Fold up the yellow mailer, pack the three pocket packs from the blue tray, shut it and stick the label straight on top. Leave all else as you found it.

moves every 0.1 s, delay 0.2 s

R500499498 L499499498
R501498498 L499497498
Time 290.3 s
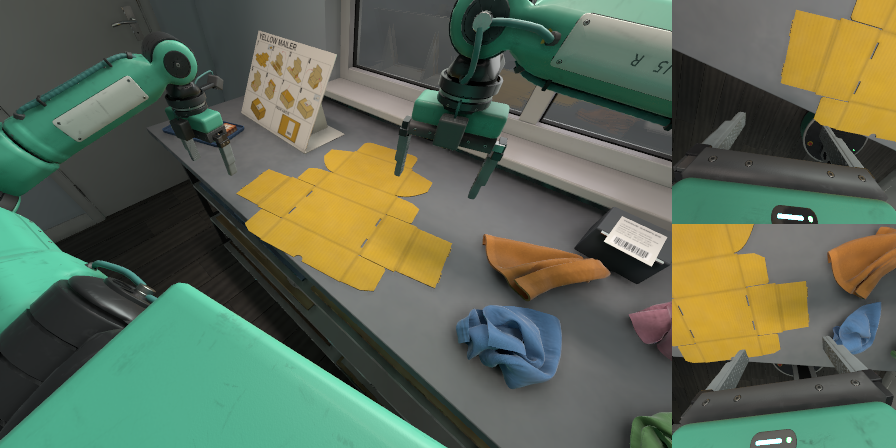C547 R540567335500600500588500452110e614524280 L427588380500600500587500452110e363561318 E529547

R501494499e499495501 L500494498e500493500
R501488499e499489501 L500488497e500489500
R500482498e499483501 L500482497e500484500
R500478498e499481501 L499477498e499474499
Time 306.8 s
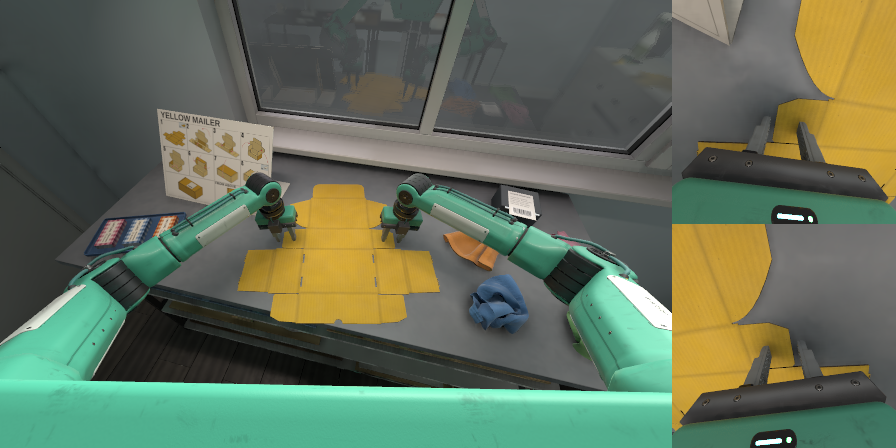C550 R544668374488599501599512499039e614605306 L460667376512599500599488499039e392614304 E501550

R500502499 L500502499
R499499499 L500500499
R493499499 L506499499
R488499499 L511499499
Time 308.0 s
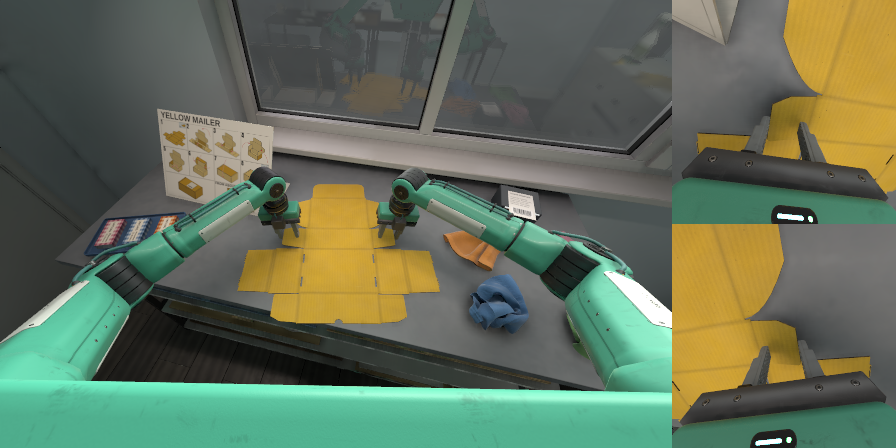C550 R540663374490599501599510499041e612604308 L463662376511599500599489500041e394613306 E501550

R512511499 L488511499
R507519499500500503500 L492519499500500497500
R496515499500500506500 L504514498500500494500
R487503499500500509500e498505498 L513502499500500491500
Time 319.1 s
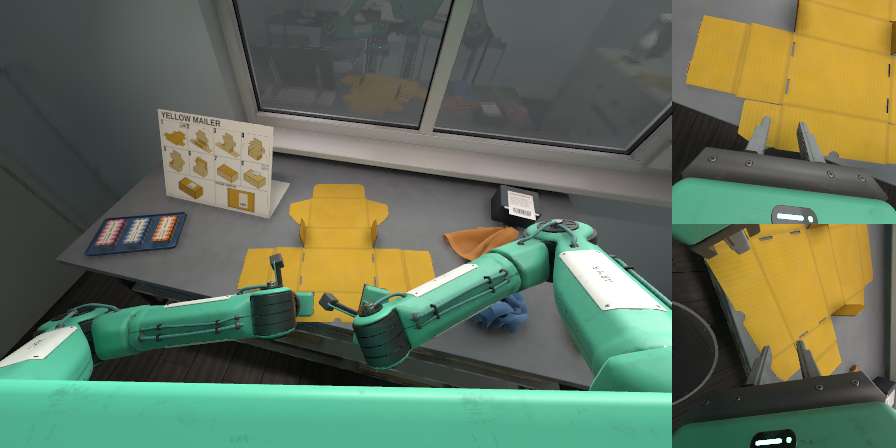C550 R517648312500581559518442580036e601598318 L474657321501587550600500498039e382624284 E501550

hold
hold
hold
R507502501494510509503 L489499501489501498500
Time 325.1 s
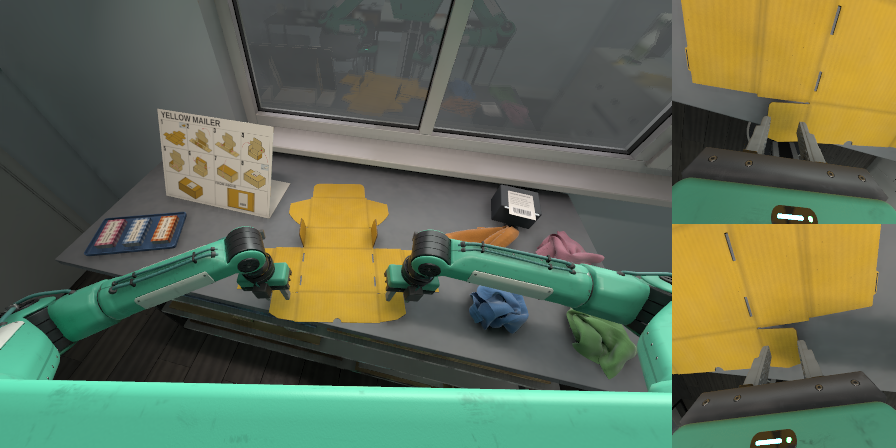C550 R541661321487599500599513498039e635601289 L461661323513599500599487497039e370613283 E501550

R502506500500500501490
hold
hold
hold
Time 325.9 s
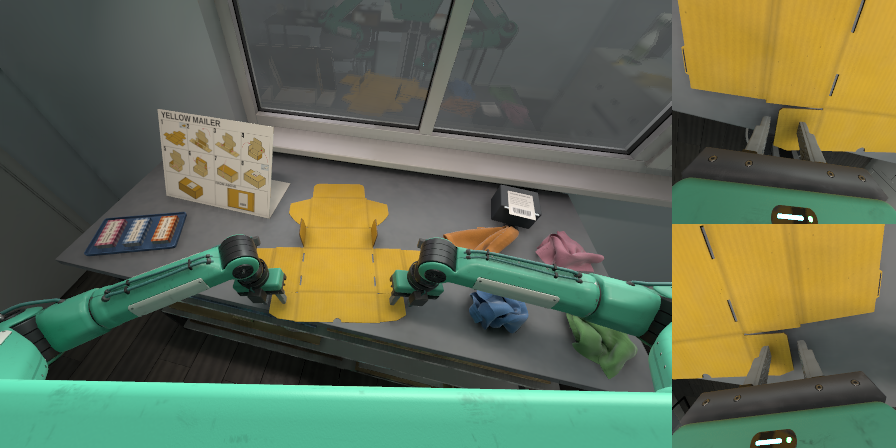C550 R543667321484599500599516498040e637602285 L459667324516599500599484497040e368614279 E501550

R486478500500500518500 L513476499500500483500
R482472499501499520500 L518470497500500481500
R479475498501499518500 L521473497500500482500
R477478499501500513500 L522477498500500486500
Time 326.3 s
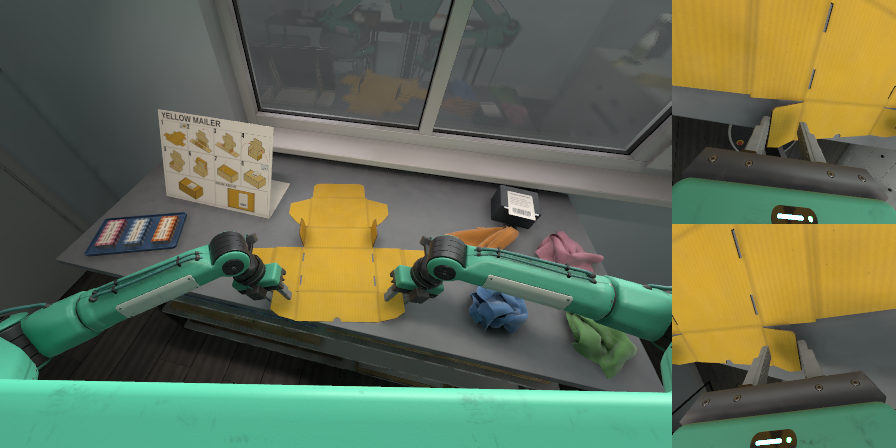C550 R538661321466594500594534498040e640600282 L464661324534594499594466497040e366613277 E501550

R474483499500500508500 L525482498499500492500
R470490499500500504500 L529489497499500496500
R469497499 L530496497500500499500
R471505499500500498500 L529505497501500502500
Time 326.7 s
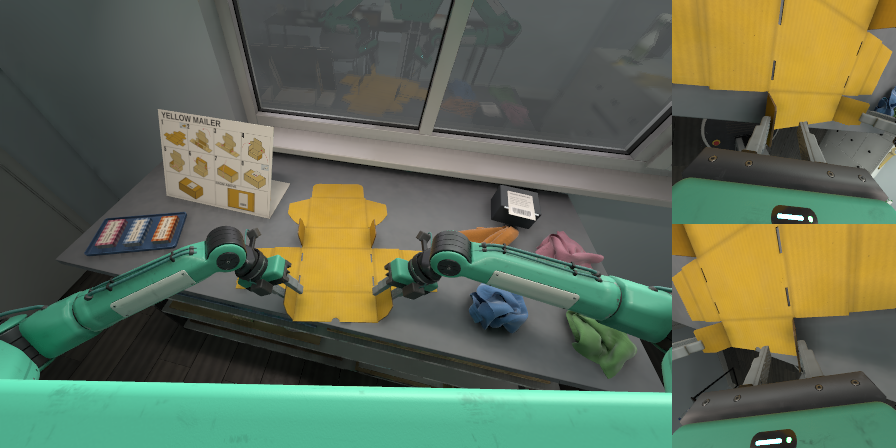C550 R528653321451587501587549499040e640601281 L474652323549587499587451498040e366614276 E501550

R474513498500500494500 L526513497501500506500
R480519499500500491500e472513523 L519519498500500509500
R486522499500500489500 L513522499500500511500
R493522499500500489500 L507522499500500510500
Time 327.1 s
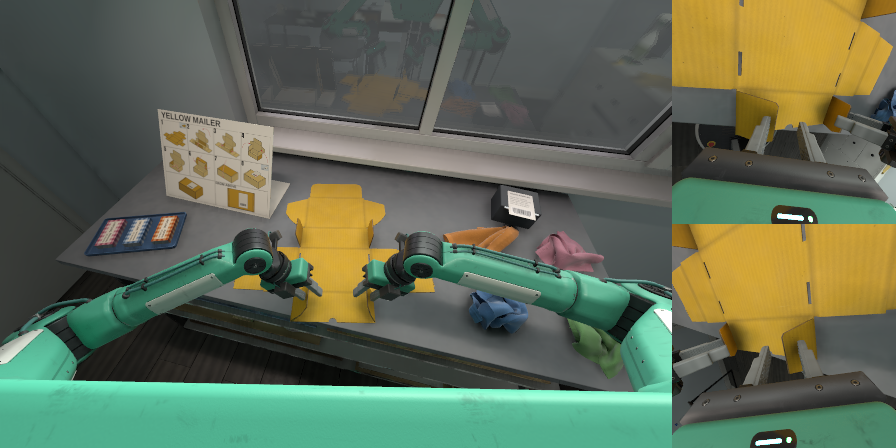C550 R516656320456590501590544498040e630607289 L486655322545590499590455497040e376620282 E501550

R497520499500500490500 L503520499500500509500
R500513499 L501513498500500506500
R501504499500500497500 L499503499
R506489499500500497500 L495488499501500503500e499493508
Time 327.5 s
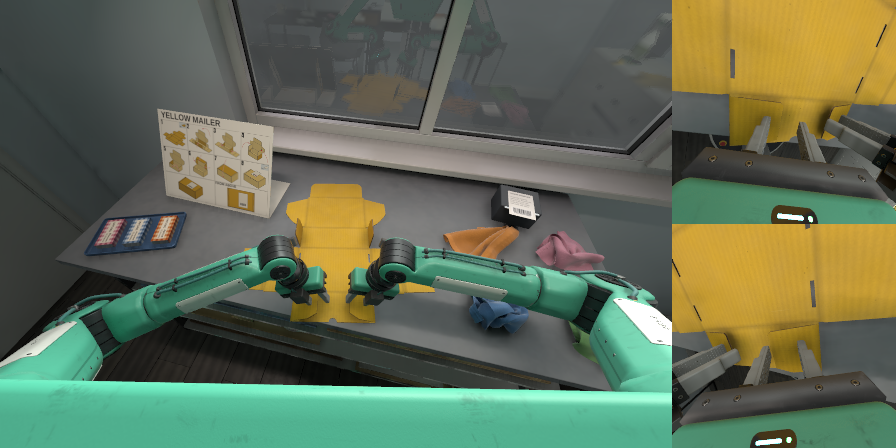C550 R513665320469595500595531498039e621611296 L489664322532595499595468498040e385624287 E501550

R511476499500500494500 L490478499502500506500e498488512
R518467498500500491500 L485481499510498509500e495489508
R524467496500500489500 L482493499518497510500
R528467495500500490500 L480499498523497511500
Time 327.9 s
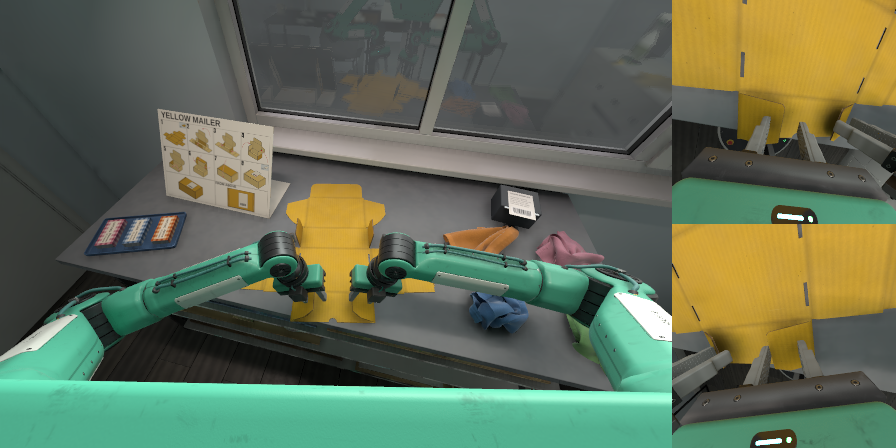C550 R516659320475597501597525498040e620609298 L486659322525597502597475497040e385622290 E501550

R526470496501498492500 L480498498524497511500
R515481497506488494500 L480497498525497511500
R501494496513477495500 L481497499523497510500
R492501495516472494500e492494511 L488498499515498507500
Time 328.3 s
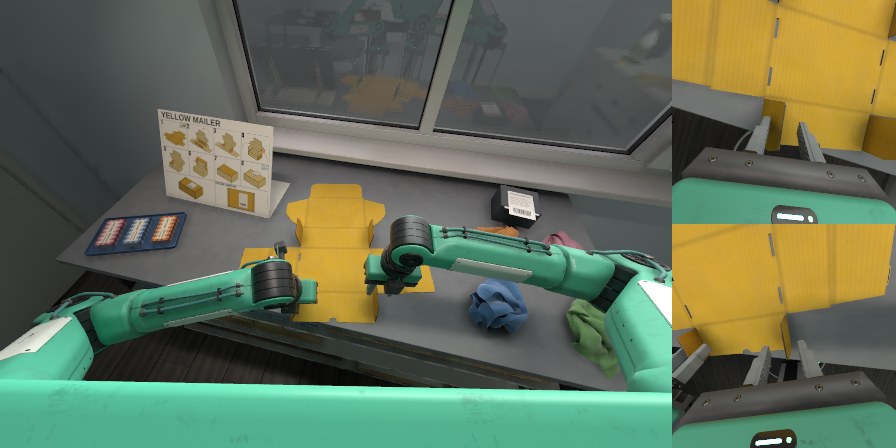C550 R527647319488599502599512501040e624601301 L477658322509594534600491496040e382621288 E501550

R490501494516471492496
R490501494516470491500
R490501493516471490500 L500500499
R490501492515472489500
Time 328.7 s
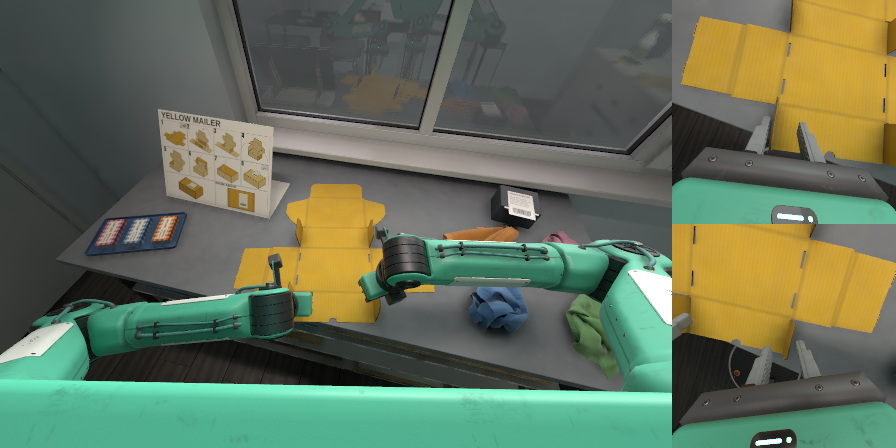C550 R524647317493598520591498542036e622598305 L473657322501586550600500498040e381622286 E501550

R490501492515472487500
R490501492515472485500e475492521
R490500493514473484500e471490523
R490500493514474483500e468490522
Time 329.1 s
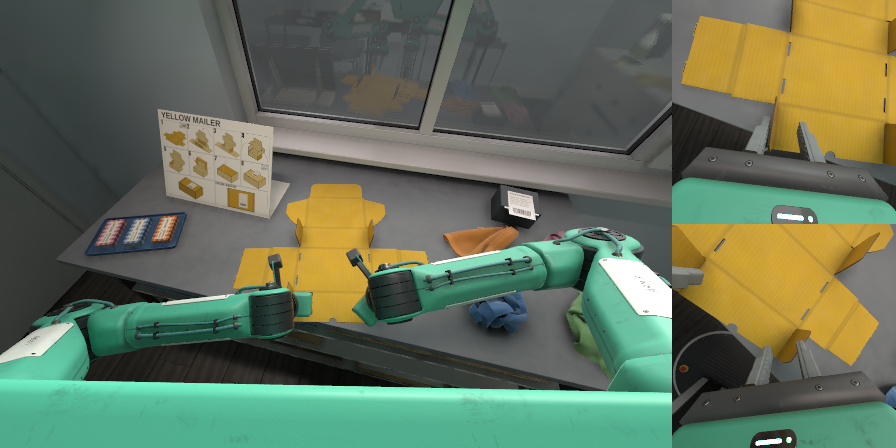C550 R520648315496592539564472572036e614597311 L473658322501586550600500498040e381622286 E501550

R491500493514474482500
R491499493513475480500
R493499494512478480500
R495499496508487487500
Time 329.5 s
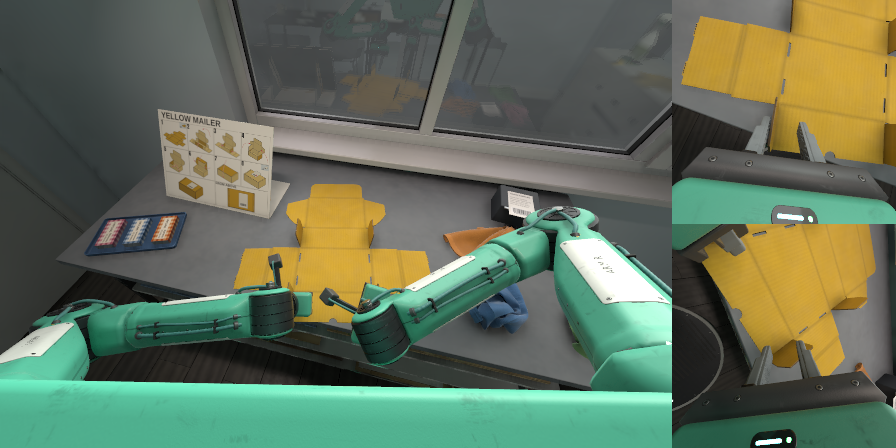C550 R516648312499582557523445580036e601593320 L473658322501586550600500498040e381622286 E501550

hold
R501500499
hold
hold
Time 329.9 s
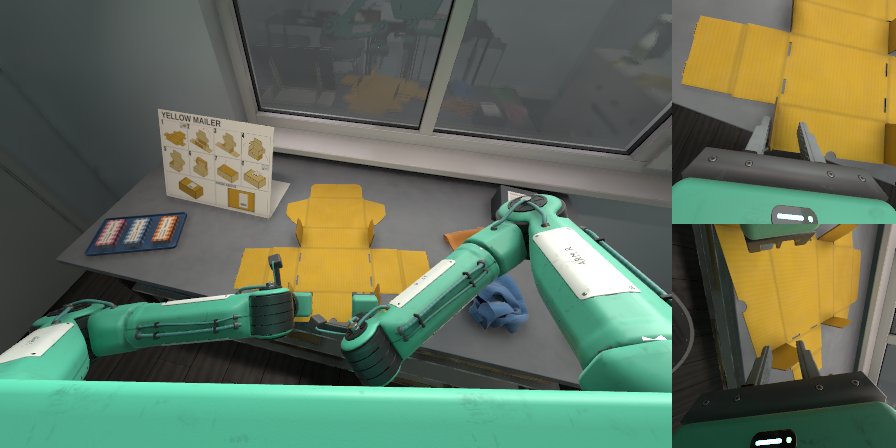C550 R515648311502576564501436576036e590591325 L473658322501586550600500498040e381622286 E501550

hold
R494499499 L495502500
R490499499500500501500 L491504500500500500460
R492499499 L492503499
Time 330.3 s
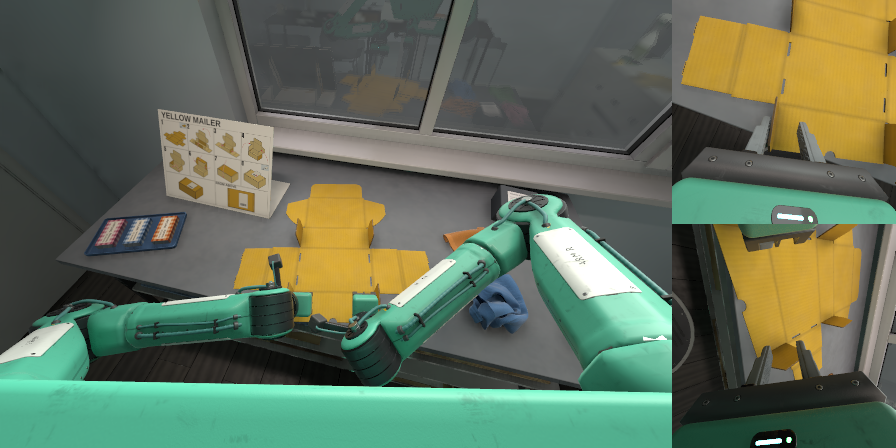C550 R515648311502577564501436577036e590591325 L473658322501586550600500498040e381622286 E501550

R497499499
hold
hold
L501500499
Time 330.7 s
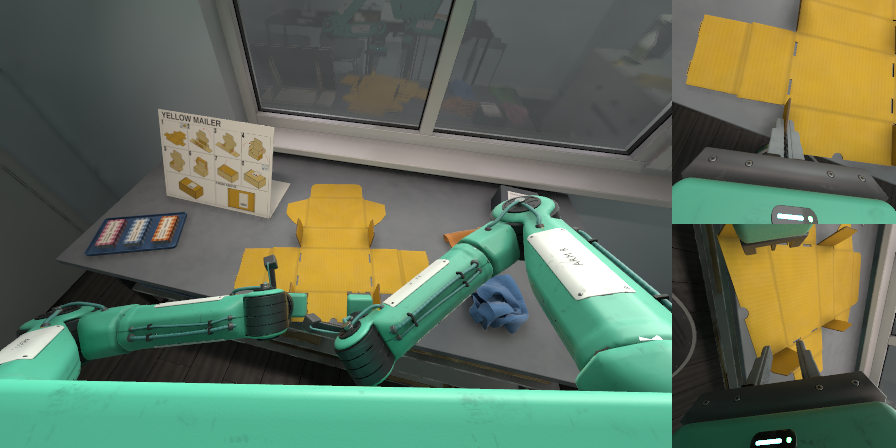C550 R512648311501577564502436577036e588592325 L471659322501587550600500498002e378621284 E501550

L500499500498500500500
L500497503489500500500
L501495507479500501500e506490521
L501494510471500501500
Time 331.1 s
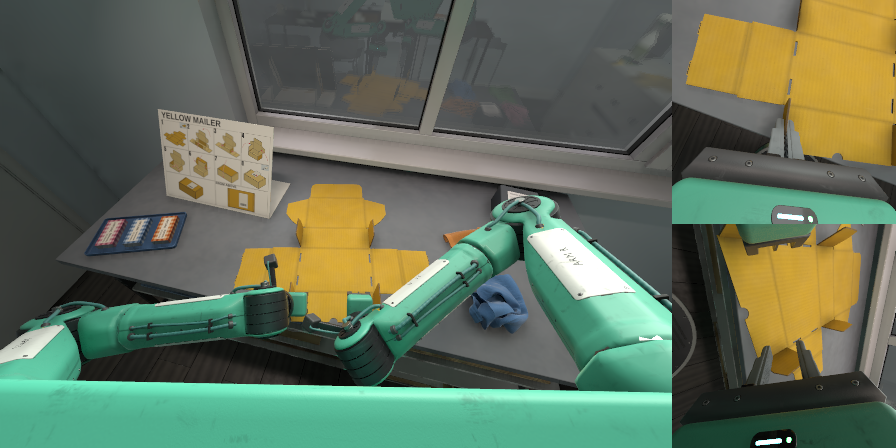C550 R512648311501577564502436577036e588592325 L471659322501588548600500498002e378621284 E501550

L501494512468500501500
L500495513467500501500
L501497513467500501500e518489528
Re500496502 L501499512469500501500e516481531
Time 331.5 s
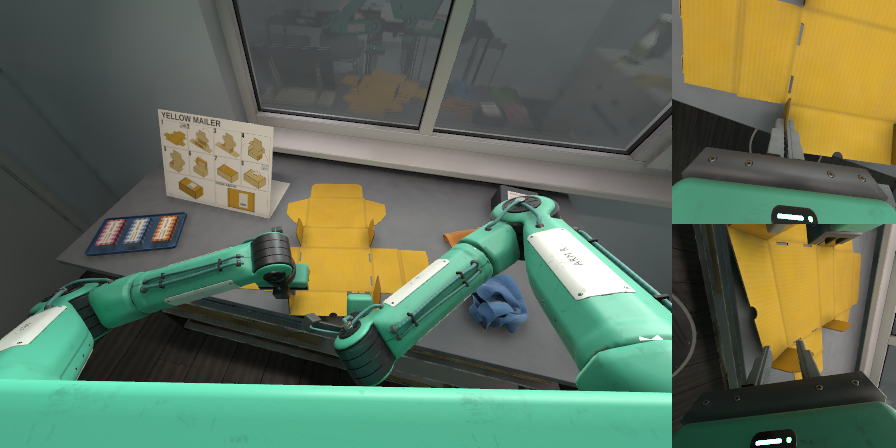C550 R512648311501577564502436577036e588592325 L471656326500600509600500498002e382617293 E501550

R500501501 L501500511473500501500e514477530
R501511509 L501501507483500500500e509485518
R501522517 L500501502494500500500
R502527522
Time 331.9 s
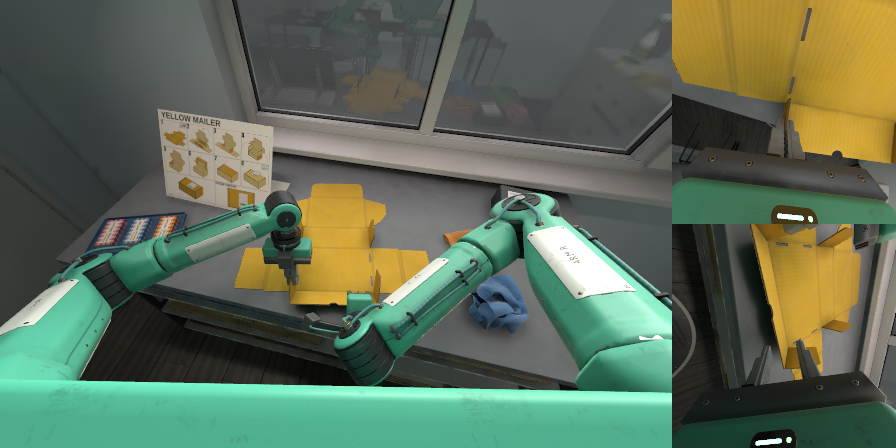C550 R512648312501577564502436577036e587591326 L471655331499595468600500498002e388610305 E501550

R501526521500499500464
R501516514
hold
hold
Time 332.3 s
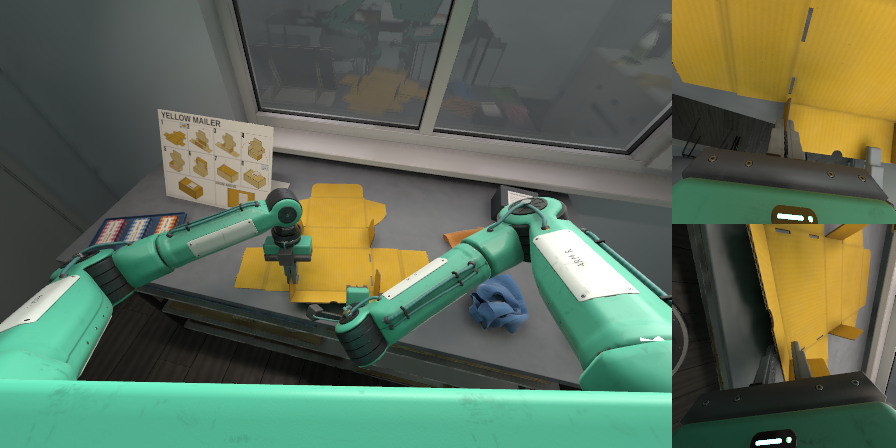C550 R512659321501577564501436577011e591592324 L471655332500594466600500498002e389609306 E501550

hold
hold
L500501498501501500528
hold
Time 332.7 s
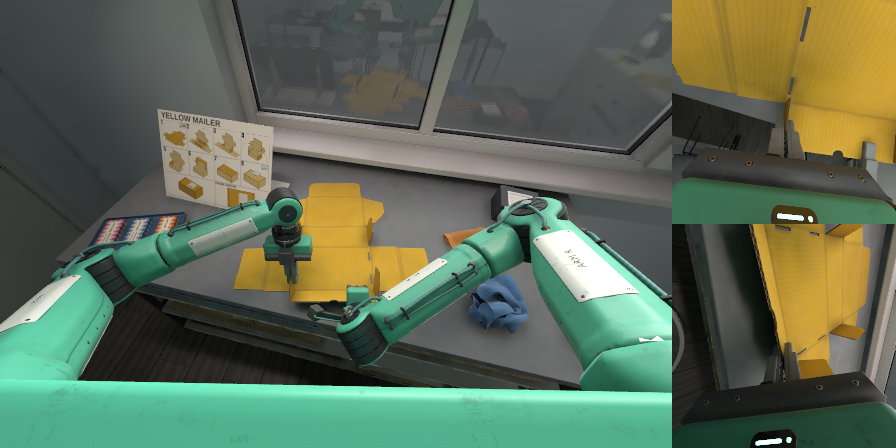C550 R512660321501576565500435576003e591592324 L471655332499594465600500498002e389609306 E501550

hold
hold
L501488503e499488508
L501469510e497467520
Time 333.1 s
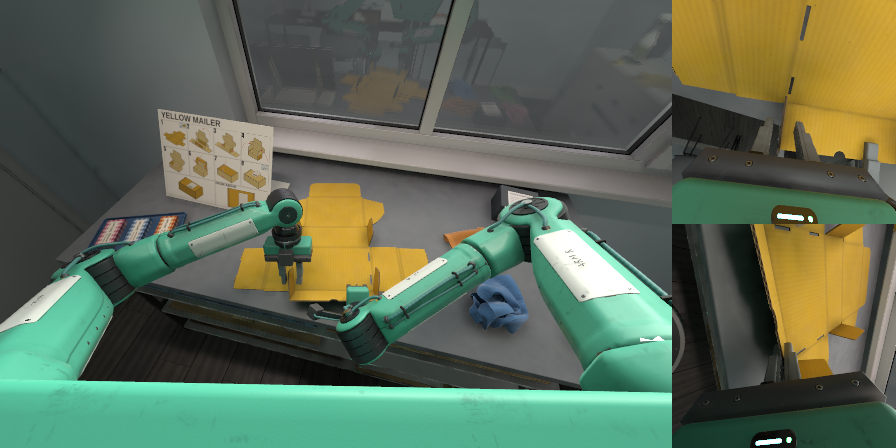C550 R512660321501576565501435576003e591592324 L471655331499594465600500498030e389609306 E501550

R501499500494501500500 L500461520499500500500e500458526
R501498503485501500500 L499468528496500500500e506461525
R501496507478501500500 L499479536493500500540e514471523
R502496509474501501500 L500485542493500500500e520473523
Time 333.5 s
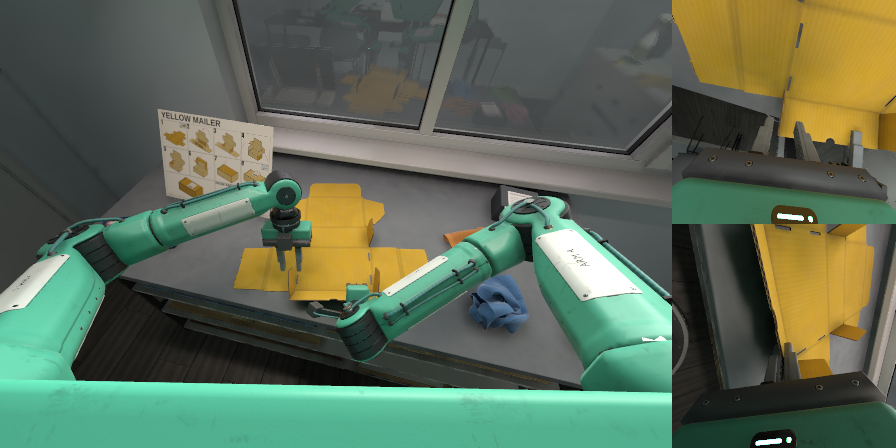C550 R512659321501579561501439579003e592591324 L471644337499593464600500497030e388598313 E501550

R502496510472501501500 L501493546493500500500e527478523
R502497510472501501500 L502502548493500501500e534486521
R501499509473501501500 L503510548493500501500e542496519
R501500509475501501500 L503513546494500500500e546500517
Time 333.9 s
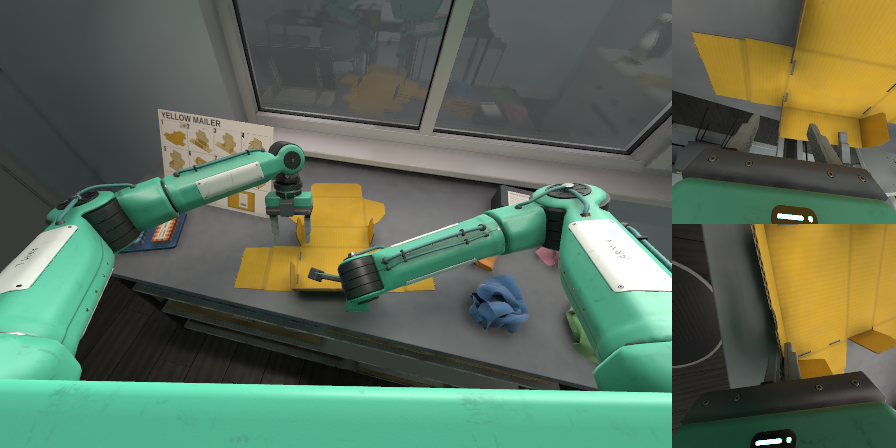C550 R512657325501596529501471596003e600583324 L471639355499589455600500498070e396586322 E501550

R501501506482501501500 L503515543494500500500e553501516
R501501502491500501500 L503515540494500501500e561499515
L503511528495500501500
L502505512
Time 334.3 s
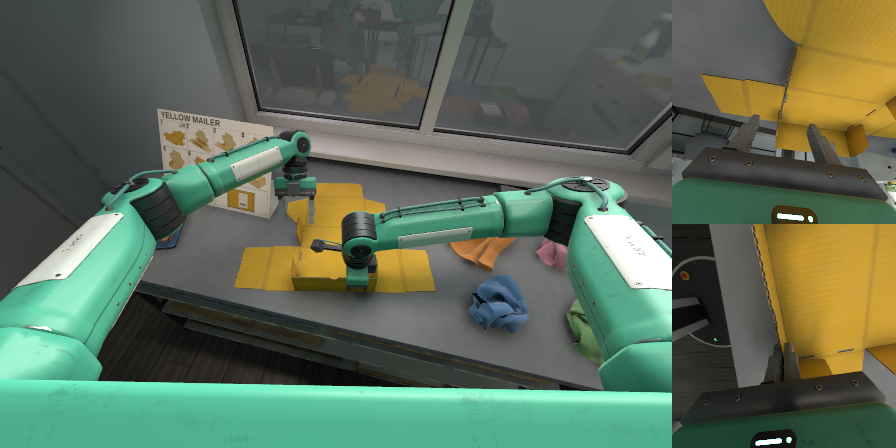C550 R512656328501600499502501600003e602579324 L472644374500583445600499498070e414585329 E501550

hold
hold
hold
hold
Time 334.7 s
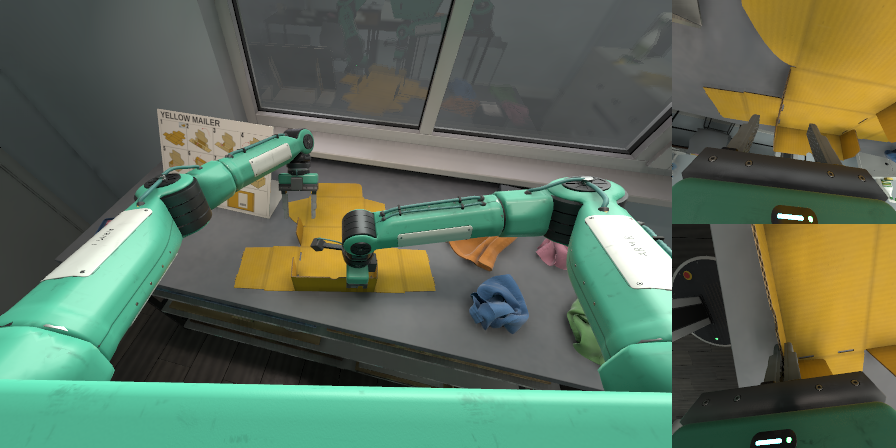C550 R512656329500600499501501600003e602579324 L472646380499582442600500498070e426585331 E501550

L499512499
L499525500
L499532500
L500529500
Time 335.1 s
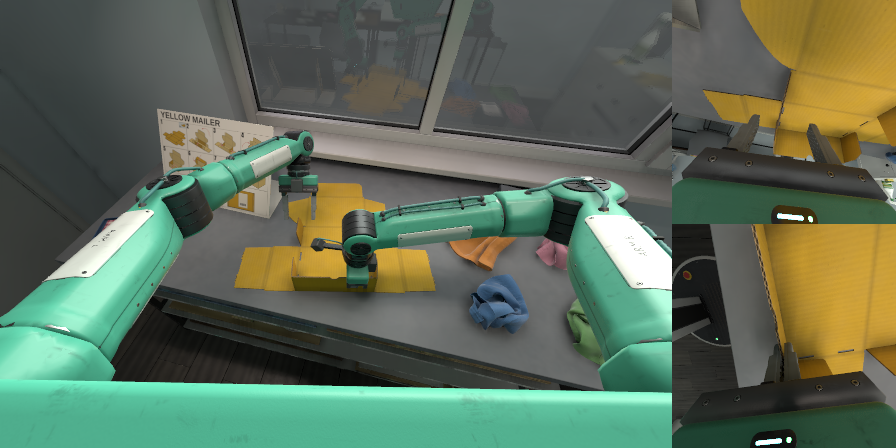C550 R512656329500600499501501600003e602579324 L472649380499582442600500498070e427585331 E501550

L500517499
L500506498
hold
L499499498501500500460
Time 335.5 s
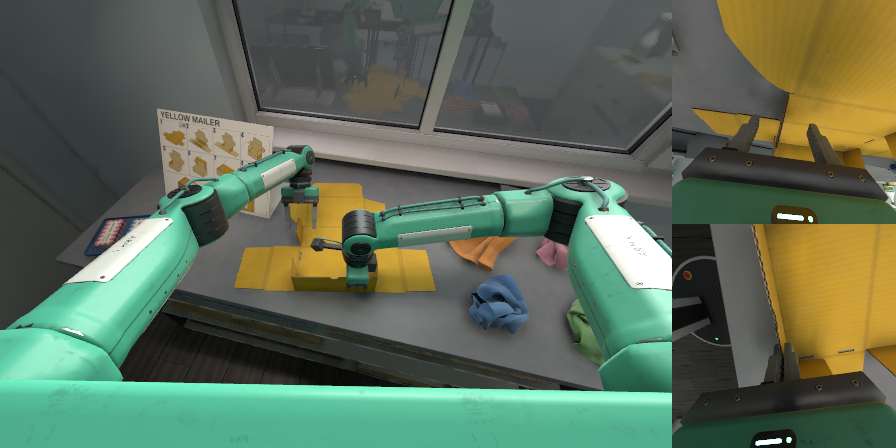C550 R512656328500600499501501600003e602579324 L472659381499582442600500498070e433590330 E501550

L500498498501500500460
L500498498500500500460
L500499499500500500460
L500499499500500500475
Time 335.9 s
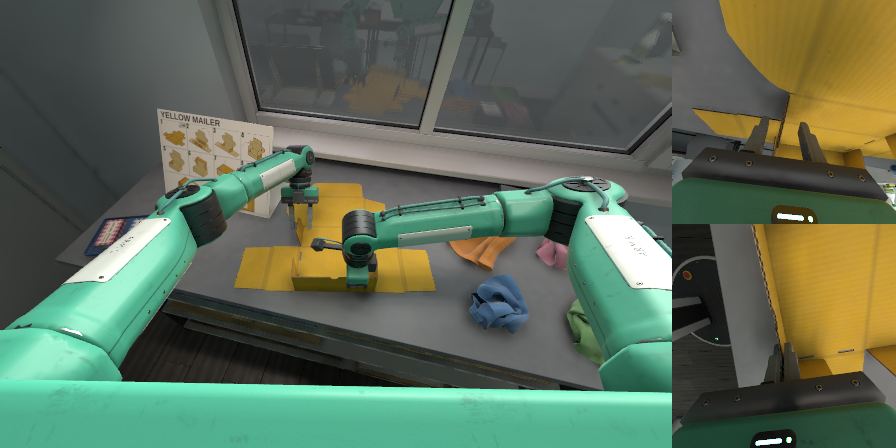C550 R512656329500600499501501600003e602579324 L472659381499582443600500498032e433590330 E501550

hold
hold
hold
L499496496508500499500
L499492493515500497500e449496496
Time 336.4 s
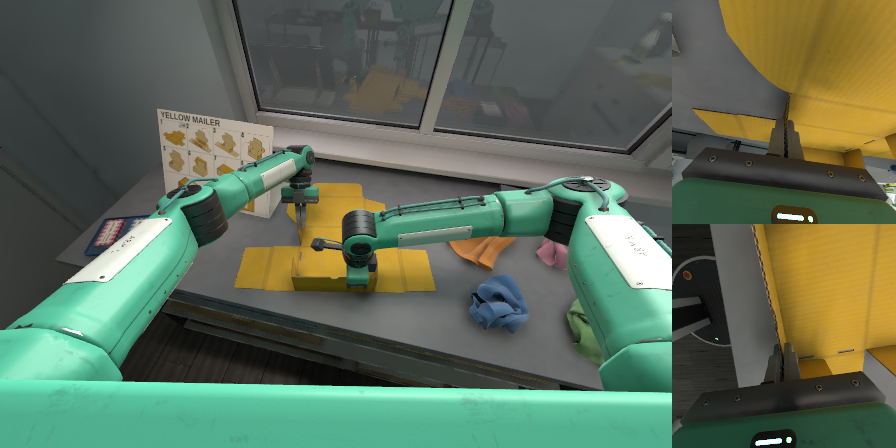C550 R512656329500600499501501600003e602579324 L472659381499582443600500498002e433590330 E501550

L497490490521500496500
L497489489524501495500
L498489487526501495500
L498490486528502495500
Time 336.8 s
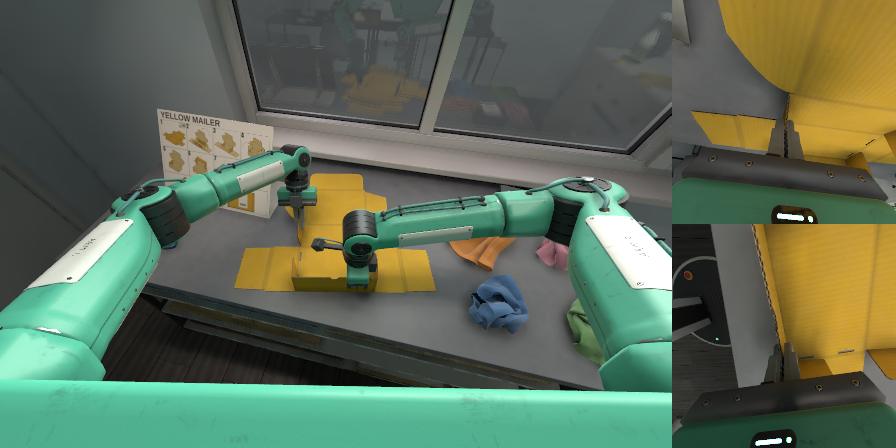C550 R512656328500600498501502600003e602579324 L471657378502593463600497497002e415589328 E501550

L499491484530502495500
L499493482531503495500
L499495481531504495500
L498497481531504495500e466505474
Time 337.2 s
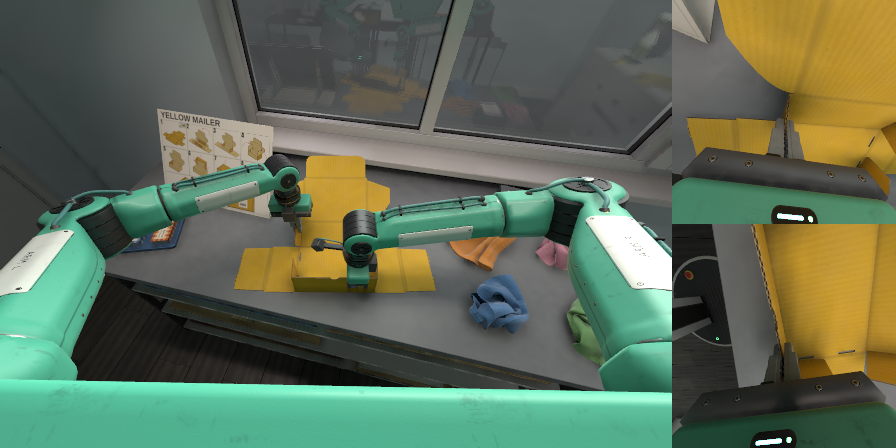C550 R512656328500600498501502600003e602579324 L470653373507600504599493493002e392588319 E501550

L499499481530505496500e471509474
L499501482529505497500e477515473
L499503483528505497500e482520473
L499505484528505498500e485523472
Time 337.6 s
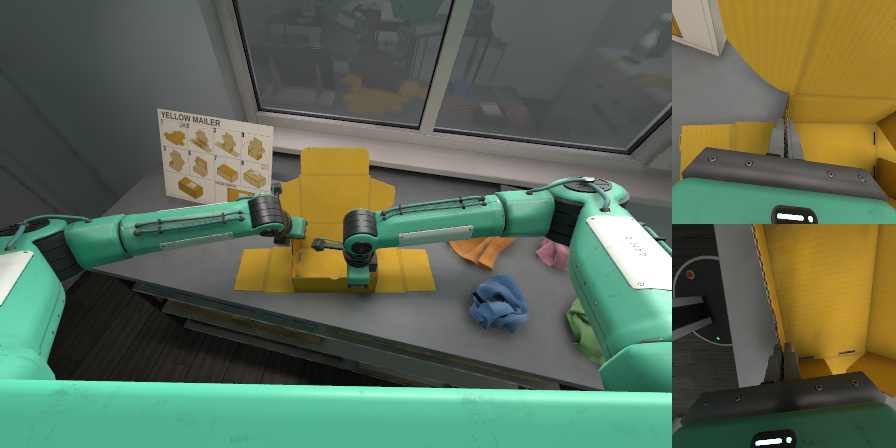C550 R512656328500600497500503600003e603579324 L470652367514587547598493484002e377590309 E501550

L499506485526504499500e489525473
L499506487523504499500e493523475
L500506490517503499500
L500506494508502500500
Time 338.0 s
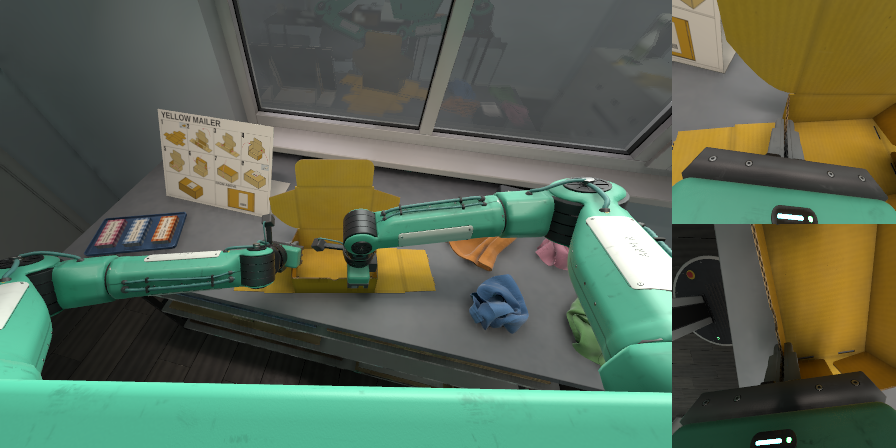C550 R512656328500600497500503600003e603580324 L469654361519562576597499476002e371599297 E501550

L501505498
hold
hold
R500501500501501499517
hold
